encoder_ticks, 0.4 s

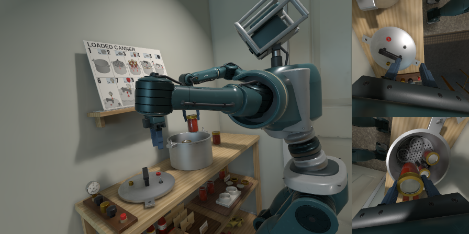R joints 117 3 -104 82 -66 89 -47, 442 26 255, 5 -13 -99, 87 50 -2, 58. L joints 115 70 -108 114 -80 93 -68, 395 329 202, -2 1 -100, -94 35 2, 50. Torso joints 374. Base. Camera -151 789 397, 68 -73 -13, -74 -67 -12
3383,2086,865,2979,1296,3064,1519,58,3362,2848,817,3342,1142,3105,1272,50,374,0,0,2048

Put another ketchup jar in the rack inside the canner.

3312,1947,846,2826,1265,3040,1508,48,3362,2848,817,3343,1142,3105,1272,50,374,0,0,2048
